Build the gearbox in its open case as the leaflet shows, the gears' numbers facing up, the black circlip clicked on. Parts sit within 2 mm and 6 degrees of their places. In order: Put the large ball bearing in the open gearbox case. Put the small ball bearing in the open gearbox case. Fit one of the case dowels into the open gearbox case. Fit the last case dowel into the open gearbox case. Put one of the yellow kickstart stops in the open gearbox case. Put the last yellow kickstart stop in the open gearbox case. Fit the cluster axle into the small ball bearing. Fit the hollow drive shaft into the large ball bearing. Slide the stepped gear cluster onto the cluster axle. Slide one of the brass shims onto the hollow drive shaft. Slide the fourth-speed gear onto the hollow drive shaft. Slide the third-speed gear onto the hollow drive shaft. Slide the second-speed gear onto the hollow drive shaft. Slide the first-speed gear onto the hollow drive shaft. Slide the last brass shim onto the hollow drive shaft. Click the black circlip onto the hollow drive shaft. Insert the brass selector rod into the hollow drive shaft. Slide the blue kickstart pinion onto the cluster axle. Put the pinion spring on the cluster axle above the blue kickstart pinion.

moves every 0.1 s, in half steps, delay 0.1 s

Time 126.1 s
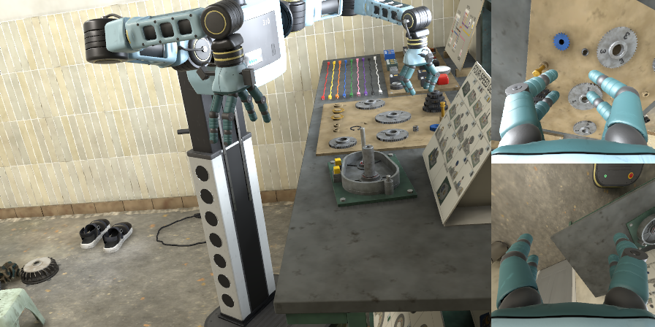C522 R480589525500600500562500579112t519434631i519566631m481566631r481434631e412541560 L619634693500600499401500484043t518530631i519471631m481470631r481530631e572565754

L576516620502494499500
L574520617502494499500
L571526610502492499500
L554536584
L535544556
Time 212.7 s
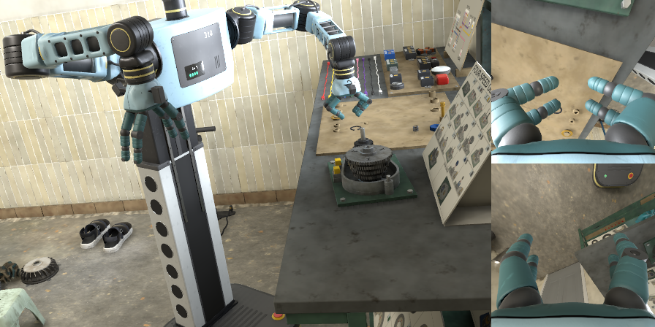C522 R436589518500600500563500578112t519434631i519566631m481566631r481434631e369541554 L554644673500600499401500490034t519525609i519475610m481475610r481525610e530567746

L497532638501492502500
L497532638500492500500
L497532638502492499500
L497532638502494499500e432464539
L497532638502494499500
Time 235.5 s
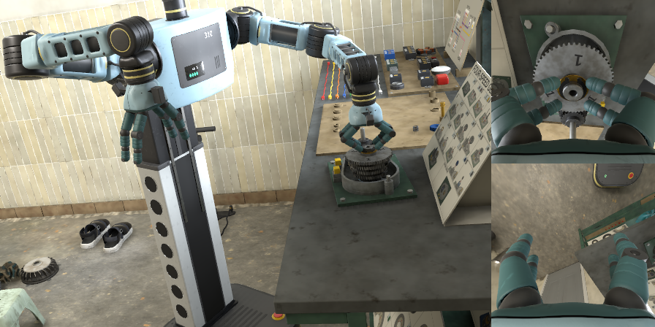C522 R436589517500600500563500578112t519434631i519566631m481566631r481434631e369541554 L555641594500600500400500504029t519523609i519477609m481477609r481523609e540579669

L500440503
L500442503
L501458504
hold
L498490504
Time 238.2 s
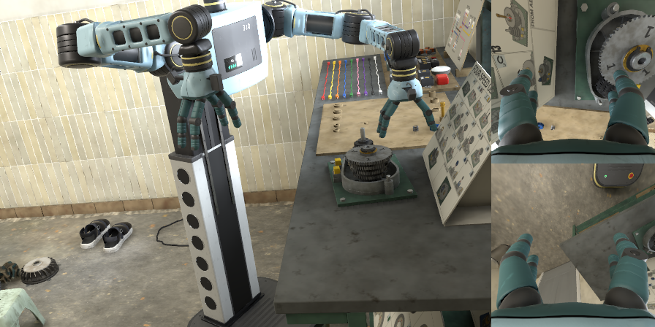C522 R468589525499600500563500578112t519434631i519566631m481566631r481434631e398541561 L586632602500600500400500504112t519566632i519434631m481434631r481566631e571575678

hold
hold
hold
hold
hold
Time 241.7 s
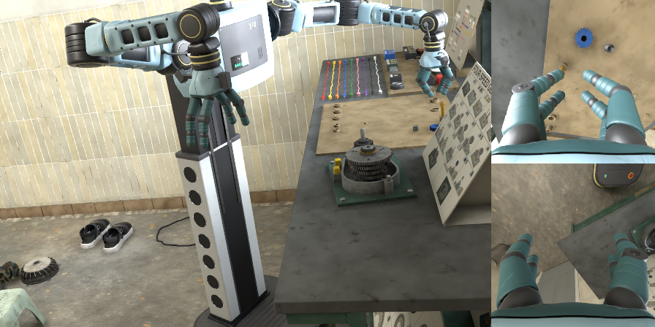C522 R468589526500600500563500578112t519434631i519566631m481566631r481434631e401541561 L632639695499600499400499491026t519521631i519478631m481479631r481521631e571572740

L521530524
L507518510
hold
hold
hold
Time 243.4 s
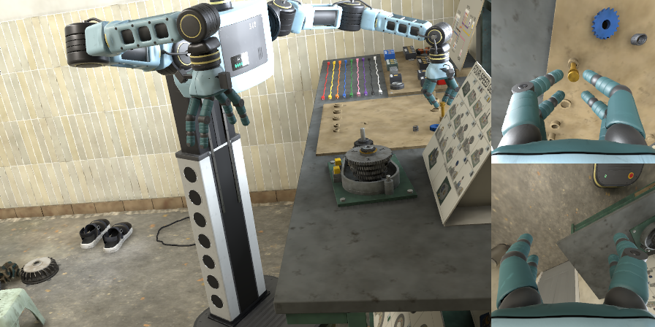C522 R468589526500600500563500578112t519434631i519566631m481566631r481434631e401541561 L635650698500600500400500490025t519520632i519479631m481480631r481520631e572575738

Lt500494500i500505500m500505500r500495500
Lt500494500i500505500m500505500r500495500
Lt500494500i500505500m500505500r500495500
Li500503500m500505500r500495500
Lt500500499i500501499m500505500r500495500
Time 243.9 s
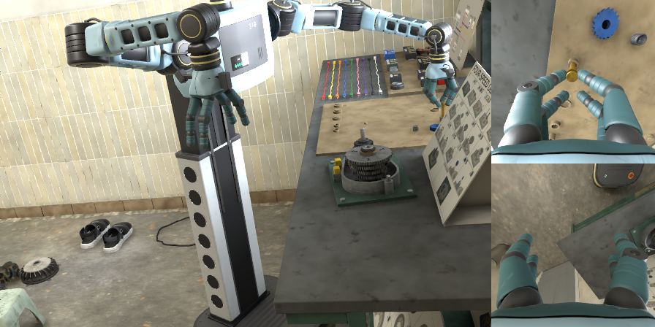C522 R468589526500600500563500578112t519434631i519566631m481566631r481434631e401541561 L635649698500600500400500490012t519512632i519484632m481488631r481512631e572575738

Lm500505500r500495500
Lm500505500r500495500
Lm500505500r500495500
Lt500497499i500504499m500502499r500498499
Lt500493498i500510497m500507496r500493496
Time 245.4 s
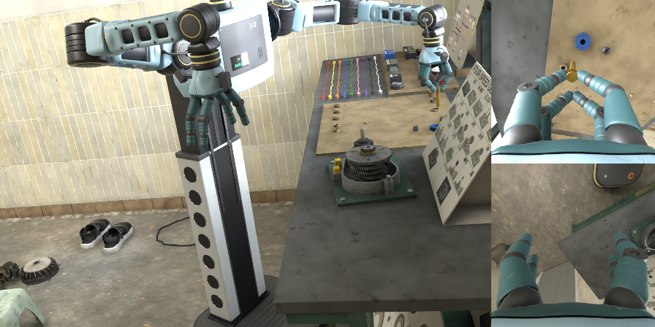C522 R468589526500600500563500578112t519434631i519566631m481566631r481434631e401541561 L625632686501600500400501491010t519511630i519485631m481494630r481506630e571570741

L409474391500504503500
L409476391498504501500
L406476390498504501500
L408478389498504501500
L408478389498506501500
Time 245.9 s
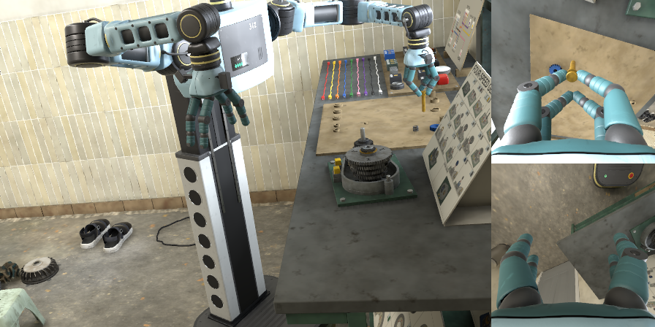C522 R468589526500600500563500578112t519434631i519566631m481566631r481434631e401541561 L607628663501600500400501494010t519511630i519485631m481494630r481506630e575571733

L409478391
L409478391498504501500
L409478393500504500500
L409476393500504500500e516500402
L410476392500506500500e511496396
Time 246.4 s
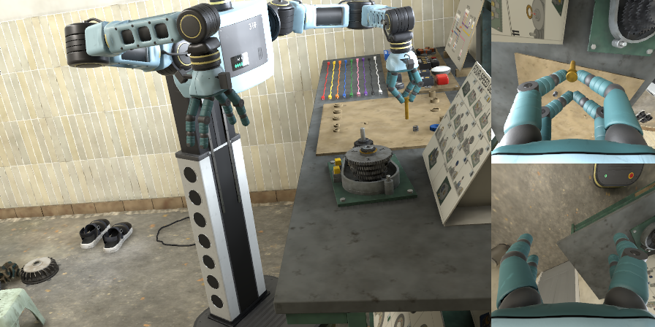C522 R468589525500600500563500578112t519434631i519566631m481566631r481434631e401541561 L589623640501600500400501497010t519511630i519485631m481494630r481506630e579573716

L410476392
L410476392498504501500
L410478392498504501500
L409478393498504501500
L410480395498504501500
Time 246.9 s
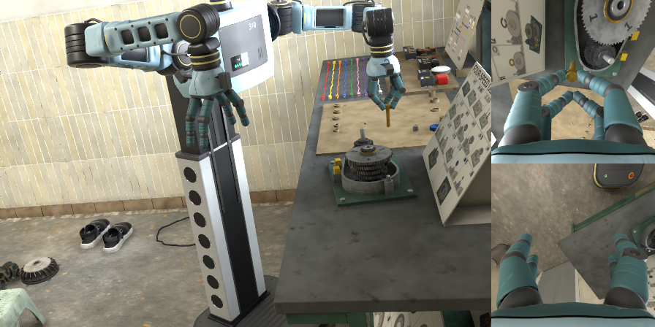C522 R468589525500600500563500578112t519434631i519566631m481566631r481434631e401541561 L570619617500600501400500500010t519511630i519485631m481494630r481506630e578572693

L412484394497504500500
L424498410497504500500
L442518434497504500500
L465528461
hold
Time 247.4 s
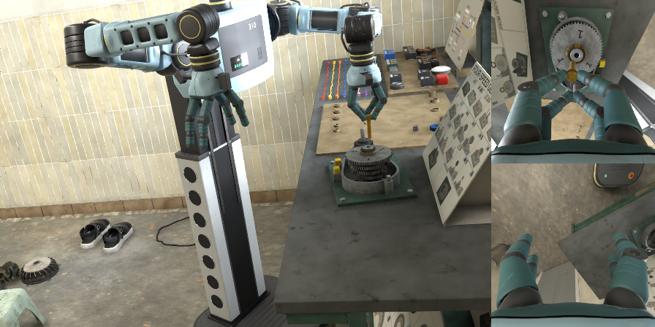C522 R468589525500600500563500578112t519434631i519566631m481566631r481434631e401541561 L556619600500600501400500503010t519511630i519485631m481494630r481506630e572572674

hold
hold
L500500503
hold
hold
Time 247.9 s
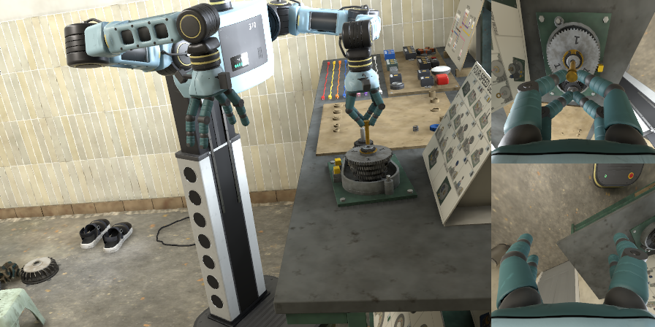C522 R468589525500600500563500578112t519434631i519566631m481566631r481434631e401541561 L555621599500600500400500503010t519511630i519485631m481494630r481506630e571573674

hold
hold
L502498506
hold
Lt500491496i500517492
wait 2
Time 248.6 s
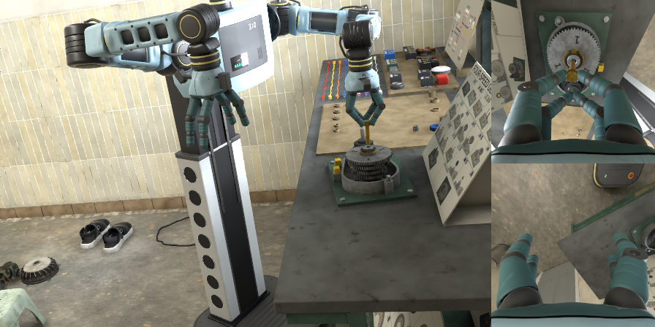C522 R468589525500600500563500578112t519434631i519566631m481566631r481434631e401541561 L556621599500600500400500503010t519511630i519486631m481494630r481506630e571573674

L498504504
L498508504
L498510504
L500512503
L500510503
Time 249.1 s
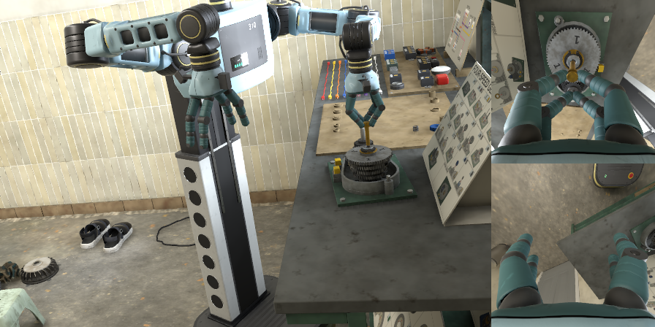C522 R468589525500600500563500578112t519434631i519566631m481566631r481434631e401541561 L555622599500600500400500503010t519512630i519486631m481494630r481506630e571574674

L500508503
hold
hold
hold
L499510506
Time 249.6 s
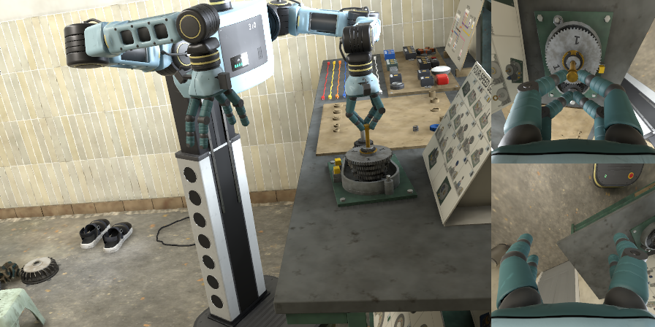C522 R468589525500600500563500578112t519434631i519566631m481566631r481434631e401541561 L555624599500600500400500503010t519512630i519486631m481494630r481506630e571574674

L498522504
L498536504
L497544502
L498540501
L500532503
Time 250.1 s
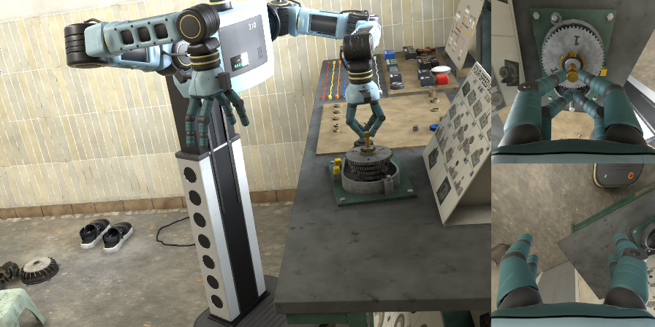C522 R468589525500600500563500578112t519434631i519566631m481566631r481434631e401541561 L555631599500600500400500503010t519512630i519486630m481494630r481506630e571577674

L498520504
hold
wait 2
Lt500495498i500508497m500507497r500493497
Lt500501500i500501500m500501500r500501500
Lt500502500i500498500m500498500r500502500
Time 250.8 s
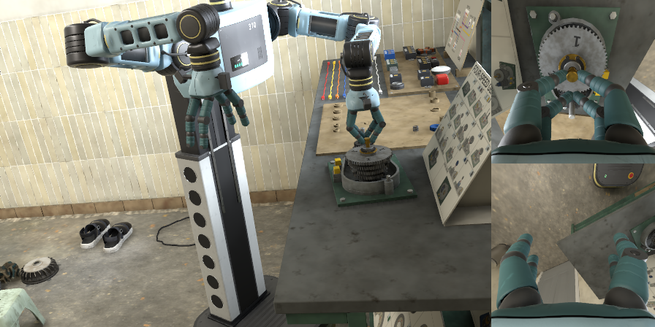C522 R468589525500600500563500578112t519434631i519566631m481566631r481434631e401541561 L555633599500600500400500503011t519513631i519485631m481494630r481506630e571578675

Lt500504500i500496500m500496500r500504500
Lt500510500i500490500m500486500r500513500
Lt500511500i500488500m500485500r500514500
Lt500506500i500494500r500512500
Li500499500m500493500
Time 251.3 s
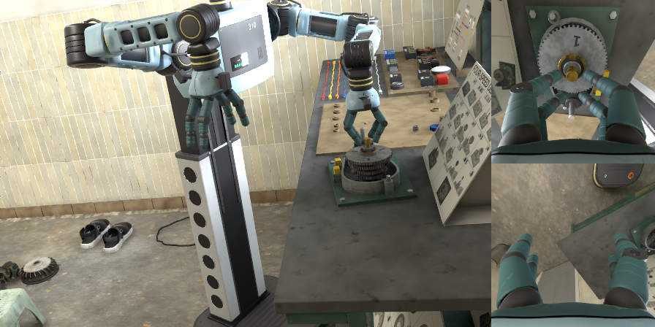C522 R468589525500600500563500578112t519434631i519566631m481566631r481434631e401541561 L555633599500600500400500503033t519524631i519474631m481480630r481520631e571578675

L500482503i500502500
L500456503
L511430514
L528416534
L550434560
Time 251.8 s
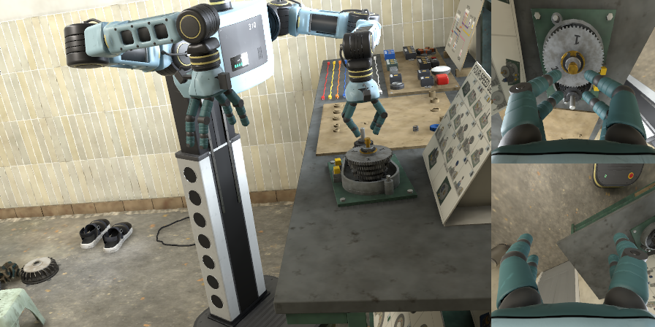C522 R468589525500600500563500578112t519434631i519566631m481566631r481434631e401541561 L557624601501600500400501503031t519523631i519476631m481477631r481523630e572574676

L570478582
L584518597
L590542605
L591550607
L590554605
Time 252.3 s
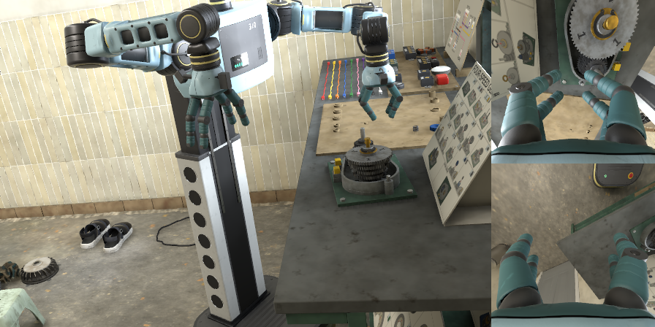C522 R468589525500600500563500578112t519434631i519566631m481566631r481434631e401541561 L573626619500600499400500503031t519523631i519476631m481477631r481523630e579575696

L590554605
L590554605
L591554607
L591554607
L591554607
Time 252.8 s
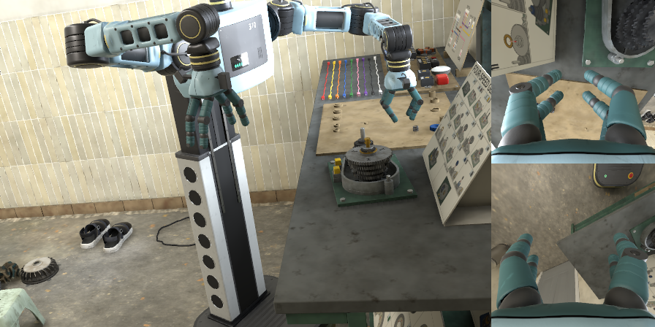C522 R468589525500600500563500578112t519434631i519566631m481566631r481434631e401541561 L592637640500600499400500503031t519523631i519476631m481477631r481523630e579577716

L591552607
L591552607
L590552605
L590554605
L589552603
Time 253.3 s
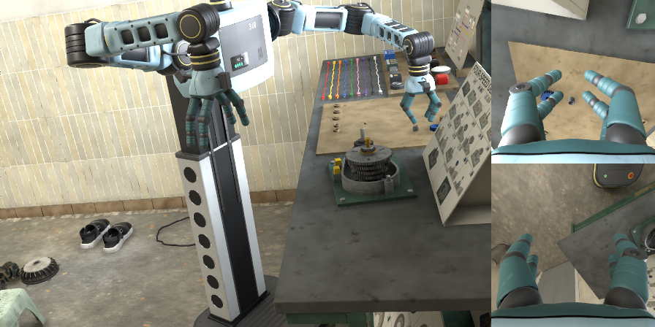C522 R468589525500600500563500578112t519434631i519566631m481566631r481434631e401541561 L611648661499600500400499503031t519523631i519476631m481477631r481523630e576578728

L580548595
L566538580
L547526555
L526514531
hold
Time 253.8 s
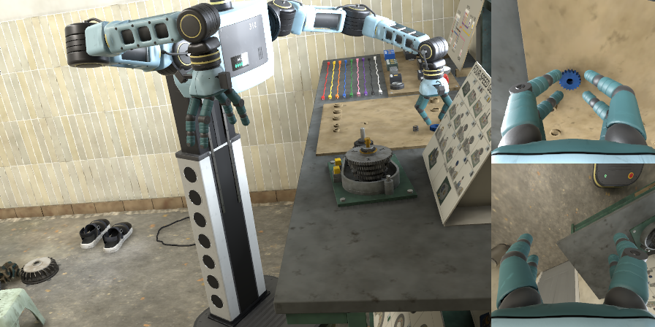C522 R468589526500600500563500578112t519434631i519566631m481566631r481434631e401541561 L624656676500600499400500503031t519523631i519476631m481477631r481523630e574579731

L501500504
hold
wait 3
L497498500
hold
hold
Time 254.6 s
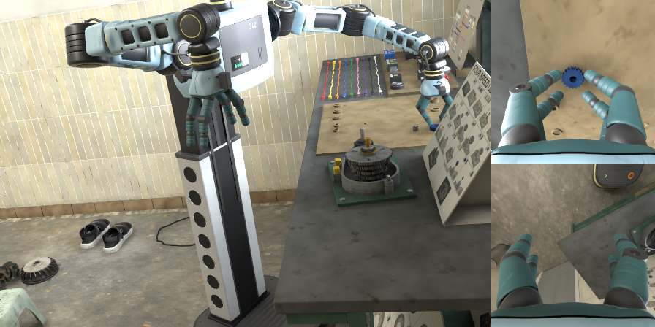C522 R468589525500600500563500578112t519434631i519566631m481566631r481434631e401541561 L624656676500600500400500503031t519523631i519476631m481477631r481523630e574579731

hold
L498512501
L498522501t500497499i500506499m500505499r500495499
L498528501t500501500i500500501m500499500r500501500
L498528501t500497500i500506499m500505499r500495499
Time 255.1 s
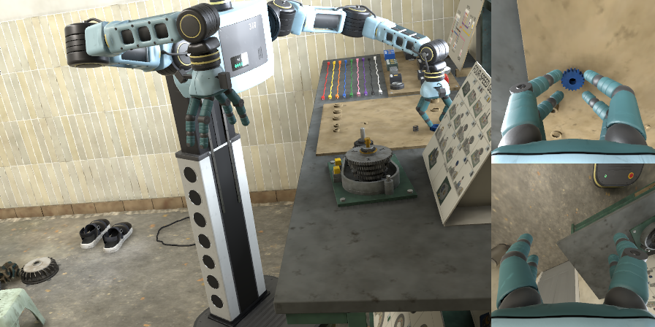C522 R468589525500600500563500578112t519434631i519566631m481566631r481434631e401541561 L624659676500600500400500503027t519522630i519479631m481479630r481521630e574580730

L500522503t500502501i500499500m500499501r500502501
L500514503t500497499i500506498m500505499r500495499
L498508501t500500501i500498501m500499501r500502501
Li500498501
Lt500501501
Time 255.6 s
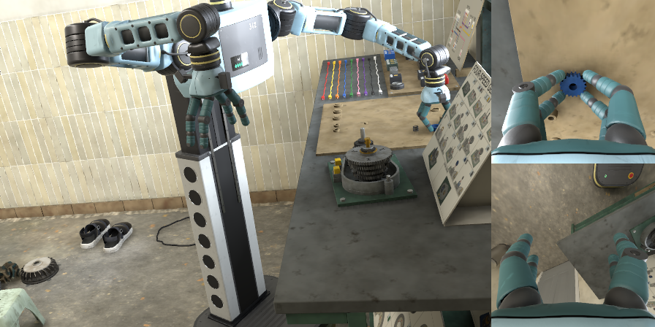C522 R468589525500600500563500578112t519434631i519566631m481566631r481434631e401541561 L624662676500600500400500503025t519521631i519480631m481480631r481521631e574581729

L498500501
Lm500499500
hold
Lt500495500i500505500m500505500r500495500
Lm500505500
Lt500495500i500505500
Lt500495500i500505500m500505500r500495500
Lt500495500i500505500m500505500r500495500
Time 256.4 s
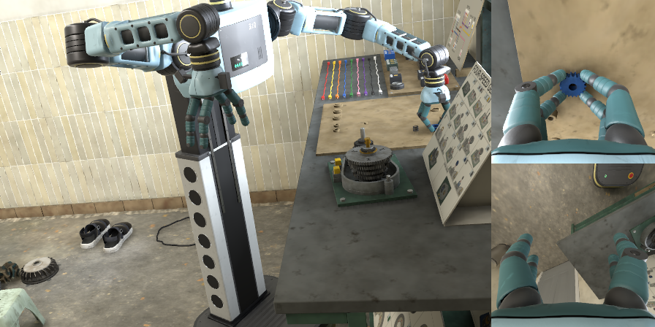C522 R468589525500600500563500578112t519434631i519566631m481566631r481434631e401541561 L624662676500600500400500503017t519517631i519483631m481482631r481517631e574581729

Lt500499500i500503500m500499500
Lt500497498i500505498m500505498r500496498
Lt500493497i500511496m500511496r500491496
Lt500489496i500516493m500518493r500485494
Lt500489496i500516493r500486494
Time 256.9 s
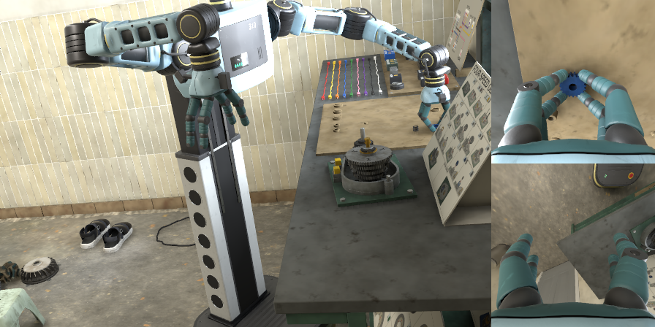C522 R468589525500600500563500578112t519434631i519566631m481566631r481434631e401541561 L624662676500600500400500503012t519514631i519486631m481485631r481514630e574581729

L491490494r500486494
L477470483m500515494
L457450463
L434438442
L416436429
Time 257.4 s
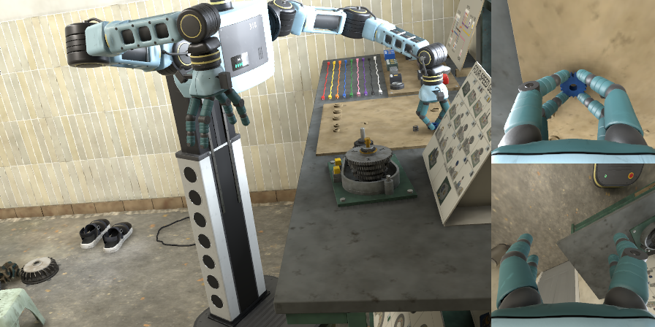C522 R468589526500600500563500578112t519434631i519566631m481566631r481434631e401541561 L620657672500600500400500503008t519512630i519488630m481486631r481514630e574579731

L405436419
L402436414
L401436412e515486463
L401434412e516488455
L399436413
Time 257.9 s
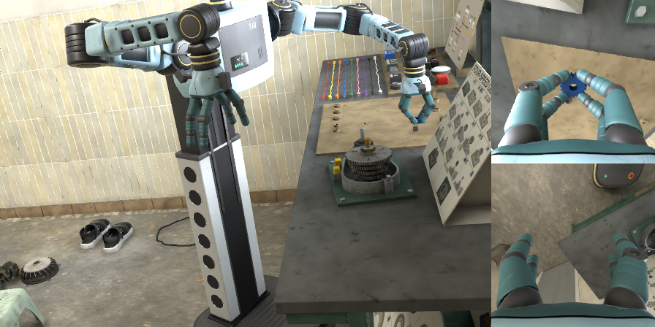C522 R468589525500600500563500578112t519434631i519566631m481566631r481434631e401541561 L601644655501600500400501503008t520512630i519488630m481486631r481514630e576577726

L400436415
L400436415
L400436415
L400436415
L400436415
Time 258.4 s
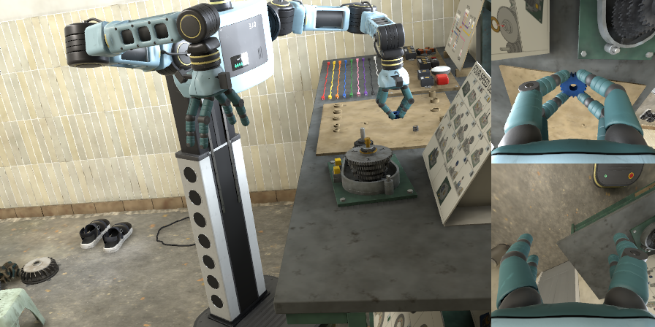C522 R468589525500600500563500578112t519434631i519566631m481566631r481434631e401541561 L581631637501600500400501503008t520512630i519488630m481486631r481514630e579576712

L400438415
L401450417
L405474419
L421504432
L449534459
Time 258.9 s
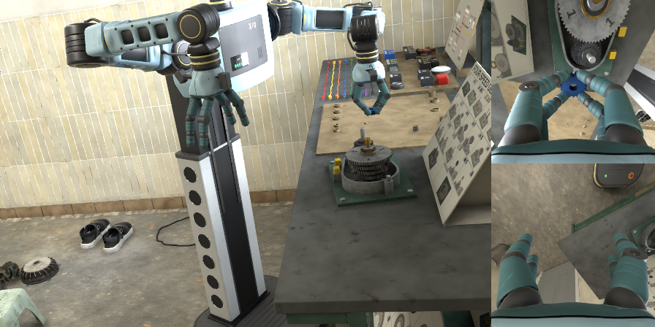C522 R468589525500600500563500578112t519434631i519566631m481566631r481434631e401541561 L561622619501600500400501503008t520512630i519488630m481486631r481514630e578575692

L474542482
L490532497
hold
hold
hold
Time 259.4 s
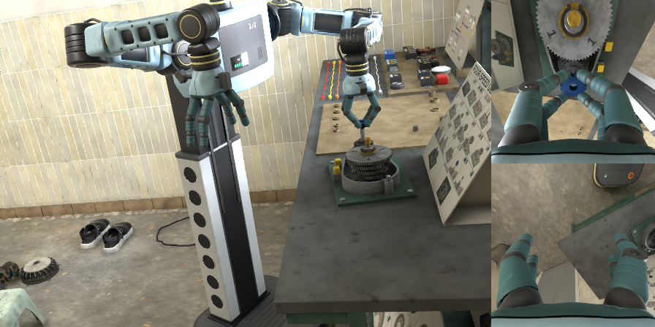C522 R468589525500600500563500578112t519434631i519566631m481566631r481434631e401541561 L556628615500600500400500503008t520512630i519488630m481486631r481514630e577577689

hold
hold
hold
L501498504
L502498506
